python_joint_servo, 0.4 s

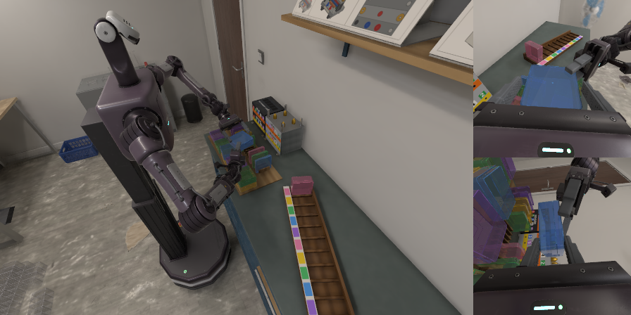R joints 34 51 -89 103 21 22 -45, 432 9 201, 42 91 0, 0 0 100, 41. L joints 75 67 -115 115 1 15 59, 452 75 229, 32 -86 -40, -94 -34 0, 110. Torso joints 899. Base. Camera 257 -844 943, 13 72 -68, 96 -26 -10
right.servo_j([0.589, 0.893, -1.555, 1.795, 0.375, 0.388, -0.779])
right.gripper.move(0.041)
left.servo_j([1.305, 1.173, -1.999, 2.005, 0.026, 0.254, 1.030])
left.gripper.move(0.110)
torso.move(0.899)
base.move(0.000, 0.000, 0.000)

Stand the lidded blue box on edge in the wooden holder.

right.servo_j([0.553, 1.030, -1.488, 1.820, 0.418, 0.462, -0.646])
right.gripper.move(0.037)
left.servo_j([1.376, 1.228, -1.967, 2.064, -0.081, 0.244, 1.059])
base.move(0.000, 0.000, -0.001)
